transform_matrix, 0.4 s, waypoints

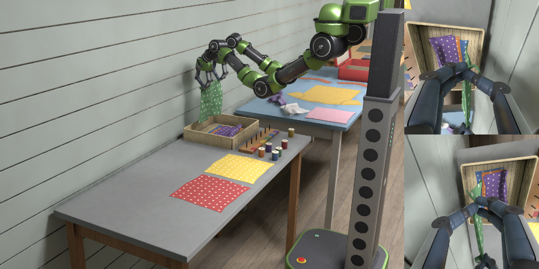R 780 -110 304, 12 0 -99, -99 1 -12, 0, tips 0 3 142, 12 15 145, -12 15 145. L 774 77 299, 12 -1 -99, 99 -1 12, 0, tips 0 -7 139, 12 -15 145, -12 -17 148. Base. Camera -416 2120 897, 47 -81 -35, -86 -50 -1
right matrix: -0.012 -0.993 0.116 0.780 -1.000 0.011 -0.003 -0.110 0.001 -0.116 -0.993 0.304; gripper: 0.000; thumb: 0.000 0.003 0.142; index: 0.012 0.015 0.145; middle: -0.012 0.015 0.145
left matrix: 0.013 0.993 0.117 0.774 1.000 -0.012 -0.005 0.077 -0.004 0.117 -0.993 0.299; gripper: 0.000; thumb: 0.000 -0.007 0.139; index: 0.012 -0.015 0.145; middle: -0.012 -0.017 0.148
base: 0.000 0.000 0.000

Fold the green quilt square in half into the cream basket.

right matrix: -0.012 -0.991 0.134 0.802 -1.000 0.011 -0.003 -0.114 0.001 -0.134 -0.991 0.265; thumb: 0.000 0.011 0.137; index: 0.012 0.006 0.142; middle: -0.012 0.007 0.142
left matrix: 0.014 0.990 0.140 0.794 1.000 -0.014 0.001 0.075 0.003 0.140 -0.990 0.258; thumb: 0.000 -0.022 0.127; index: 0.012 0.007 0.135; middle: -0.012 -0.006 0.145
